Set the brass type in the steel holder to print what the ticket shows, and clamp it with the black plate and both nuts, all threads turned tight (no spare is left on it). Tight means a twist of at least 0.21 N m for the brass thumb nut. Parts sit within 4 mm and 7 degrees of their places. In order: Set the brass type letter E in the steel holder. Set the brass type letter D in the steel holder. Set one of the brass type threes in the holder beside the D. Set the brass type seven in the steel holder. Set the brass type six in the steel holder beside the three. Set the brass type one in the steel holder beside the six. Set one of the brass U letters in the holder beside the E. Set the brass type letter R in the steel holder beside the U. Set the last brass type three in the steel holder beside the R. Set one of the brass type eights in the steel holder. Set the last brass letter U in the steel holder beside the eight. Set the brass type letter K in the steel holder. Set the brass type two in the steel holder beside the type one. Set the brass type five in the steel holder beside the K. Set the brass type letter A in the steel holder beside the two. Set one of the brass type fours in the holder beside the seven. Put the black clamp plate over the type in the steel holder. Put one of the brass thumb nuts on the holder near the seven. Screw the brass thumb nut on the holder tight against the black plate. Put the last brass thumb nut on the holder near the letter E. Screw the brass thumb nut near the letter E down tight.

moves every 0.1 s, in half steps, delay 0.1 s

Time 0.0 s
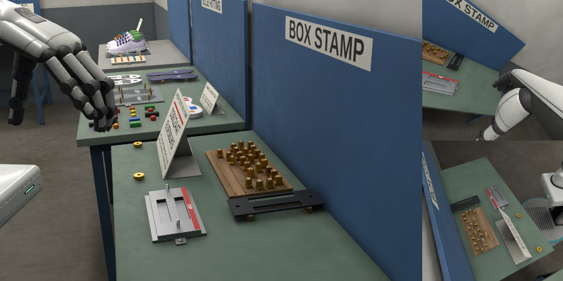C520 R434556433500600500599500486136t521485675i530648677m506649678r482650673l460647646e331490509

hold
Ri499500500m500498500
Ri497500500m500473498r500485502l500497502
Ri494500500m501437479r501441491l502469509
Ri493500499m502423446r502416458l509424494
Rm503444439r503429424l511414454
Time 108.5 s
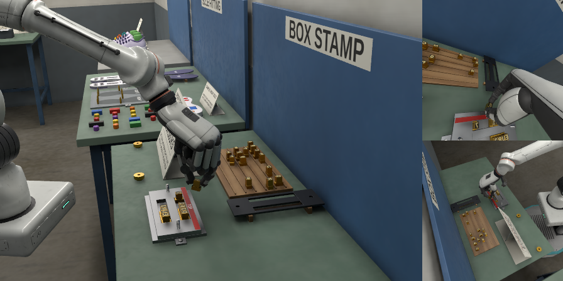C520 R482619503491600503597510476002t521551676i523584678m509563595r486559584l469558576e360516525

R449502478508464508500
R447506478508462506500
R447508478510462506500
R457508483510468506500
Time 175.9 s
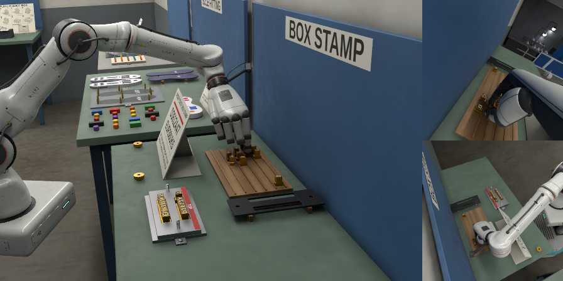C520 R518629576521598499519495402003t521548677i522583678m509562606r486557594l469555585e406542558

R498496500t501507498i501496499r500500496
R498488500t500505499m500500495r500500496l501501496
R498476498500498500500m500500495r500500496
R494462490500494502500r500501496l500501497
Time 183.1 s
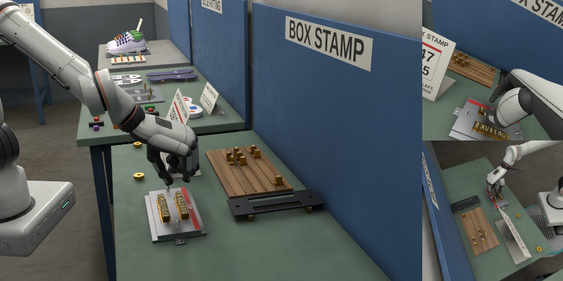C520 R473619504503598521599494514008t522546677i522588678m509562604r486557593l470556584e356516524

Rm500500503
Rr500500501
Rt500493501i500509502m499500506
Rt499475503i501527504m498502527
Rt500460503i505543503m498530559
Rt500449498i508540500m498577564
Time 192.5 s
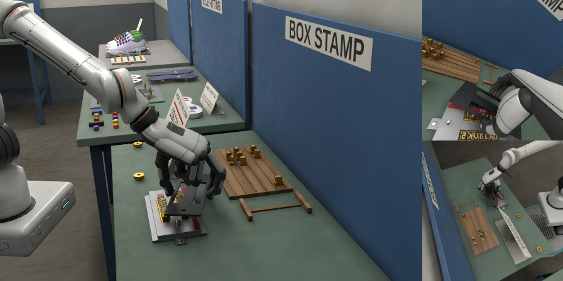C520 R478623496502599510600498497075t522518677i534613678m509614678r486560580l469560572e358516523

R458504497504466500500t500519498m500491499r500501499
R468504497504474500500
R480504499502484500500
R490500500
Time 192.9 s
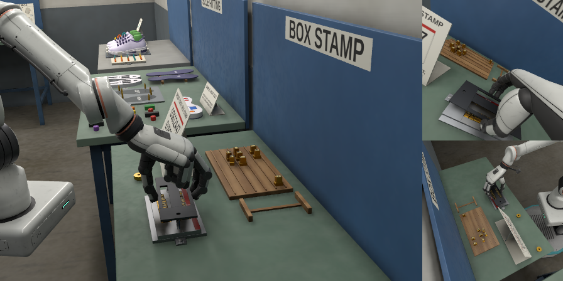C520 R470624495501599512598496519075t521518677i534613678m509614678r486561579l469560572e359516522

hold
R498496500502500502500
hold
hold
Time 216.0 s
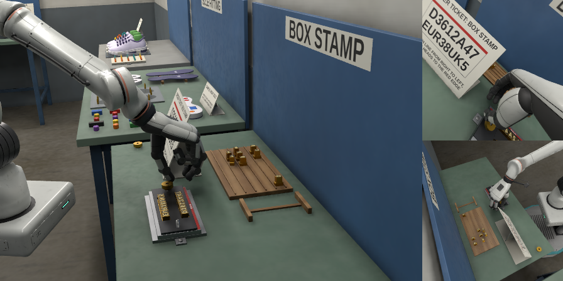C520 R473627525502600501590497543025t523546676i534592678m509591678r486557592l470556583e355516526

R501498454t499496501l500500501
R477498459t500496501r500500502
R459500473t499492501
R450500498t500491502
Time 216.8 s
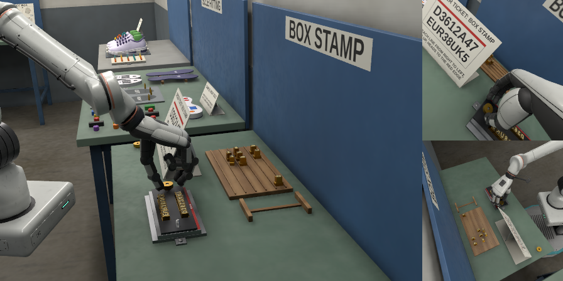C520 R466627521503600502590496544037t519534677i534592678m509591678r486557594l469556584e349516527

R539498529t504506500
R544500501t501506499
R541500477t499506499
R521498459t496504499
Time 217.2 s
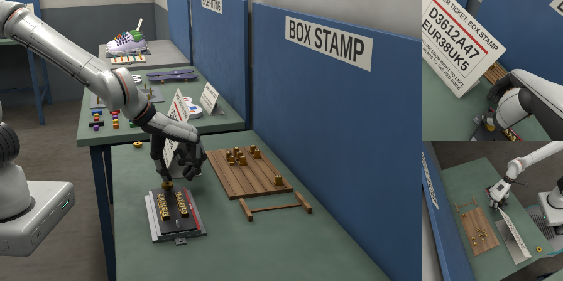C520 R474627525502600502590497543031t528540677i534592678m509591678r486557594l470556584e357516525

R504498450t494502500
R477500457t493498501
R457502471t494494501
R448500496t496490502
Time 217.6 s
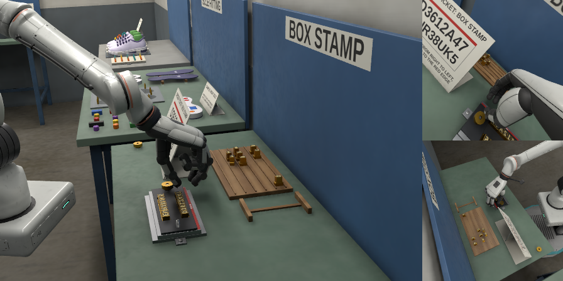C520 R474627517503600502590496543021t520550675i534592678m509591678r486557594l470556584e356516525

R451502520t500489502
R469504541t505490502
R490504552t508495501
R517504545t510502501
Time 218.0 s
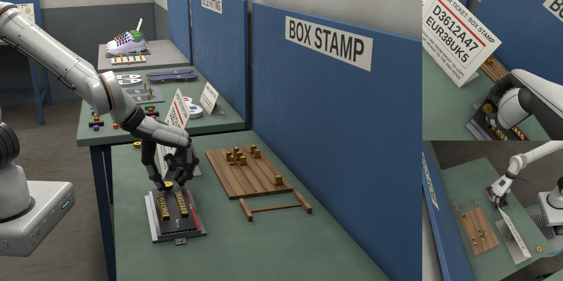C520 R466627521503600501590496544037t515533677i534592678m509591678r486557594l470556584e349516527

R537500529t507507500
R546500503t504509499
R543498477t500510498
R523500457t497507498
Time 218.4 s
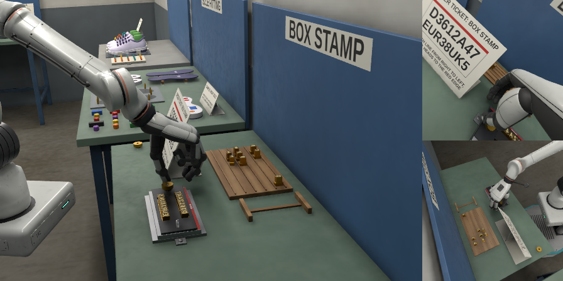C520 R474627525502600502590497543032t529538678i534592678m509591678r486557594l470556584e357516525

R502498450t493504499
R475500457t494499500
R459500473t494495501
R450500496t496491502
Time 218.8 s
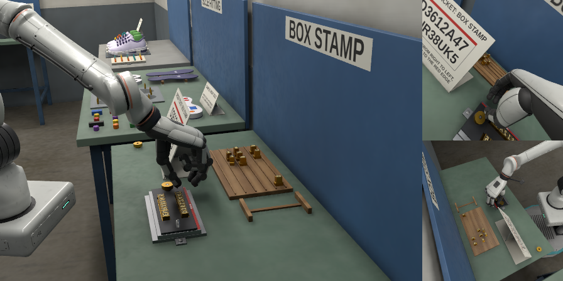C520 R473627517503600502590496543020t521551674i534592678m509591678r486557594l470556584e356516525

R451502516t500489503
R465504519t504489503
Rt509492502
Rt509497501
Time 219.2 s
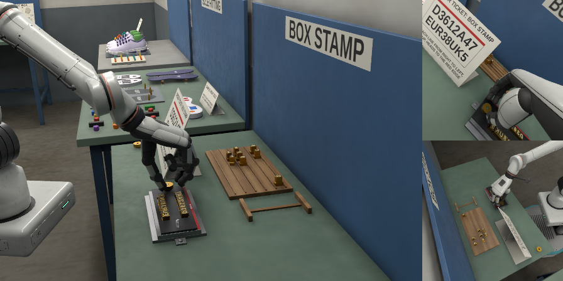C520 R466627518504600501590496544031t515540677i534592678m509591678r486557594l470556584e350516527

Rt507500500
Rt504502500
Rt500504500
Rt498505499
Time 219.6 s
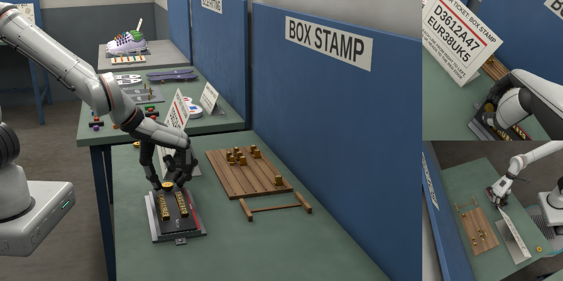C520 R466628518503600502590497544033t524537678i534592678m509591678r486557594l470556584e350516527

Rt497505499
R500498504t497505499
R501498522t497505499
R505498540t498506499
R523498539
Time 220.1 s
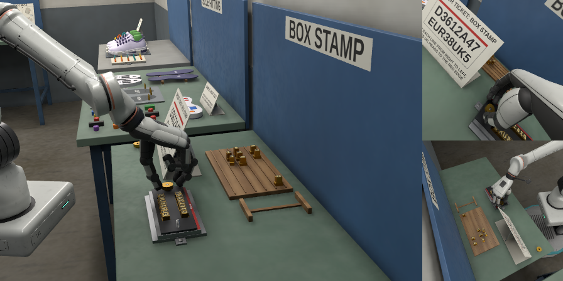C520 R466628520503600502590497544034t520536678i534592678m509591678r486557594l470556584e350516527

R541498527t501509498
R548498502t500510498
R543498477t498507498
R525498459
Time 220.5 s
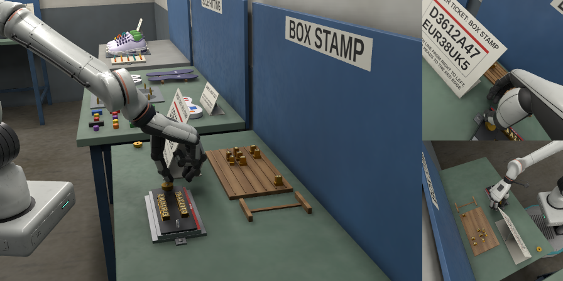C520 R474628525502600501590497543025t523545676i534592678m509591678r486557594l470556584e357516525

R501500454t499497500
R477500461t500495501
R461500475t500495501
R452500498t501492502
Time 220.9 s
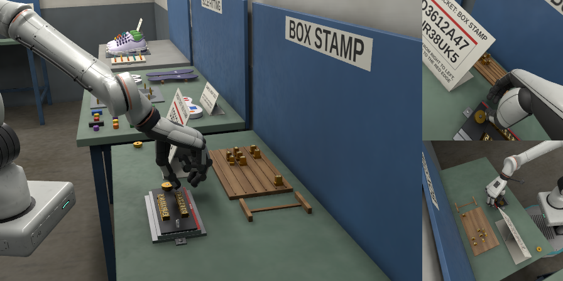C520 R473628516503600502590496544022t519548675i534592678m509591678r486557594l470556584e357516525

R453500521t503491503
R469502543t507491503
R492504552t510497501
R519502545t508503500
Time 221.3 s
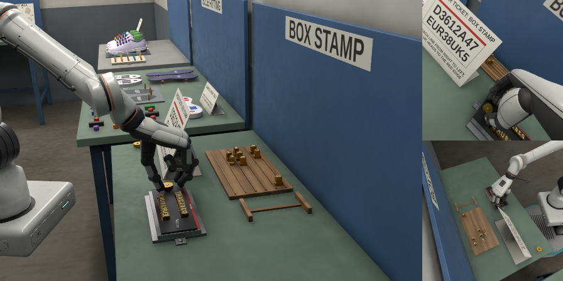C520 R466628521503600501590496544036t519534678i534592678m509591678r486557594l470556584e350516527

R539500529t505506499
R546500503t501505499
R541498479t498505499
R523498459t495503499
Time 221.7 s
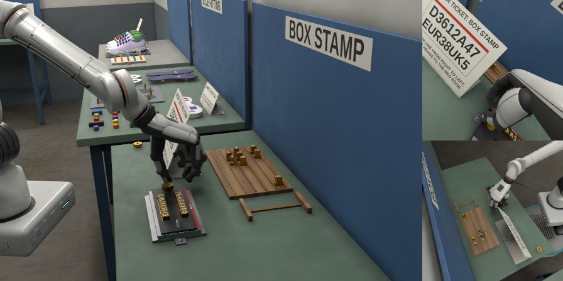C520 R473628526502600501590497544031t527539677i534592678m509591678r486557594l470556584e355516526

R504498450t492500500
R478500451t492497500
R457500465t494493501
R448500494t497492502
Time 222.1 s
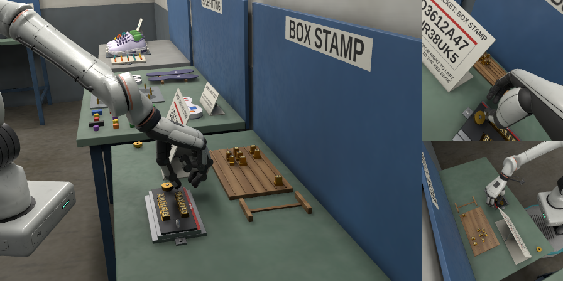C520 R473628516503600502590496544023t519547675i534592678m509591678r486557594l470556584e357516525

R455500523t500493502
R471500523t502496501
Rt505499500
R498500504t505501500
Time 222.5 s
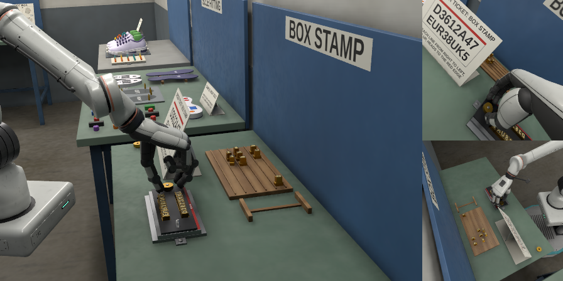C520 R466628518504600502590496543033t518537677i534592678m509591678r486557594l470556584e350516527

Rt504502500
Rt503503500
Rt502504499
Rt501504499
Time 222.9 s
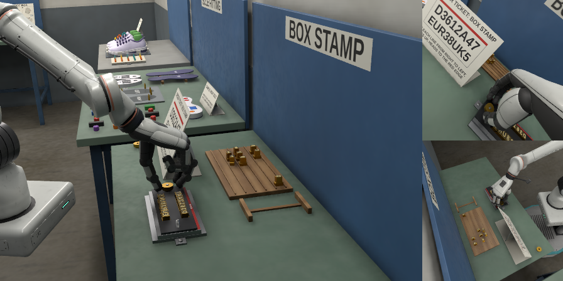C520 R466628518503600502590497544032t522538677i534592678m509591678r486557594l470556584e351516527

Rt501505499
Rt501505499
R496502498t501506499
R492504496t500503499i500497500m500498500
Rt499501500i500495500m500495500
Ri500495500
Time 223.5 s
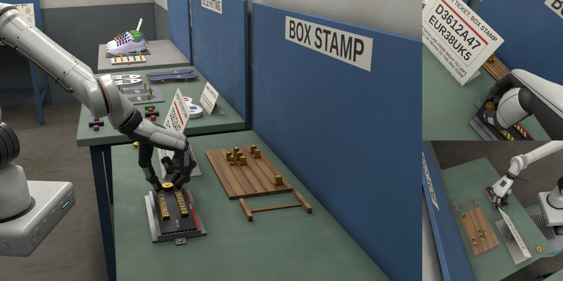C520 R465629518503600502590496544027t522541676i534589678m509589678r486557594l470556584e350516527

Ri500494500m500495500
Ri500494500m500499500
Ri500494500
Ri500494500m500501500
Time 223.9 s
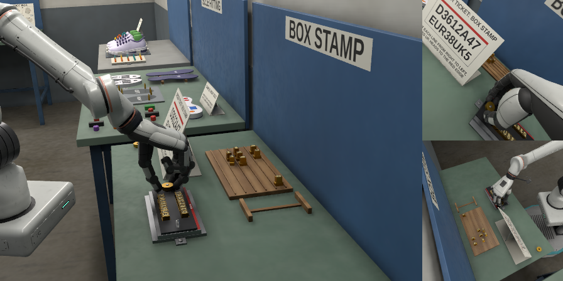C520 R465629518503600502590497544023t522541677i534584678m509587678r486557594l470556584e350516527

Rt501512497i499494498m500494498r500500498l501500499
Rt502524493i497490495m499488495r500500496l501500496
Rt503533489i496485493m499484493r500500496
R498500498t502525492i497488495m499488495r500500496l501501496
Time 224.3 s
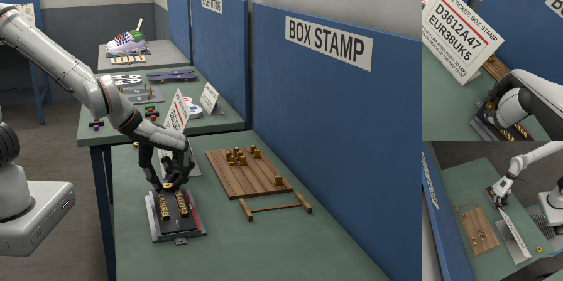C520 R465629518503600502590497544018t522544676i534582678m509585678r486557590l470556581e350516527

Rt501521494i498489496m500490496r500500496l501501496
R500500498500502500500t502522493m500489495r500500496
R500500498500514500500t502525492i497487495m499487494r500501496l500501497
R498500498500526500500t502528491i497486495m499486494r499501496l500501497
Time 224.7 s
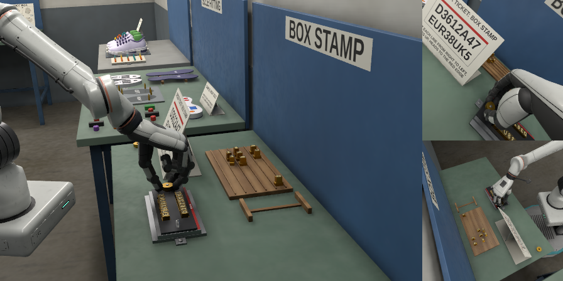C520 R465629518503600502592497540018t522544676i534582678m509586677r486557586l470557577e349516527

R498500500500536500500t502530489i497485494m499485493r499501496l500501497
R498500498500542500500r499501496l500501497
R498500498498538500500t503529490
R498500498498534500500m499484493r500502498l500501498
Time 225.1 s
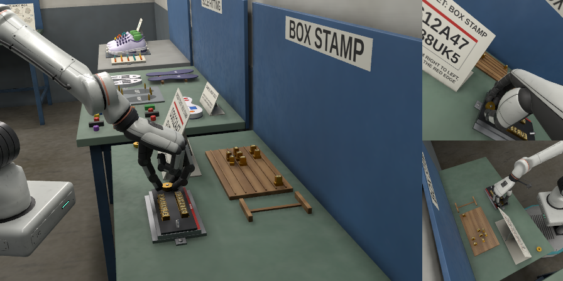C520 R465629518503600501599497512018t521545676i534582678m509586678r486558581l469559573e343516529

R498500498498530498500
R498500498500528498500
R498500498500524500500r499502499
R498500498498522502500
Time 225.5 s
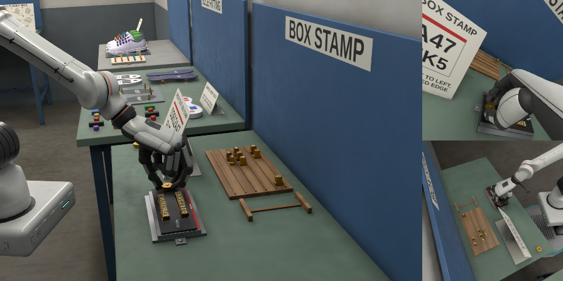C520 R465629518503600501600497491018t521545676i534582678m509586678r486560580l469559572e340516529

R498500498498524500500
R498500498500524500500
R498500498500526500500
R498500498500528500500
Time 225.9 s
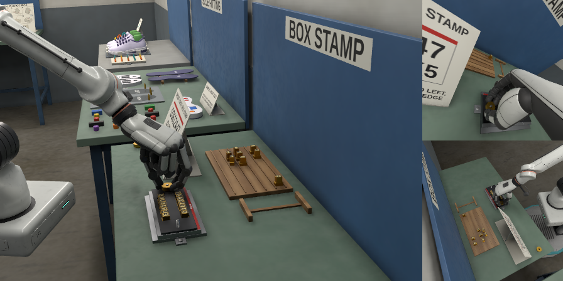C520 R465629518503600500596497473018t521545676i534582678m509586678r485561579l469559572e339516528

R498500498500534500500
R498500498500542502500
R498500498500552502500
R498500498498566500500
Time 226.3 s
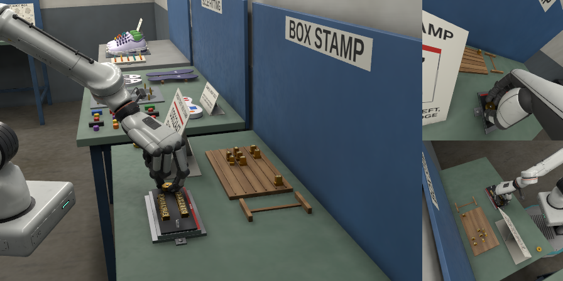C520 R465629518503600499584497445018t522545676i534582678m509586677r485561579l469559572e342516527

R500500498498578500500
R500498498500588502500
R500498498500596502500
R500498498500602502500
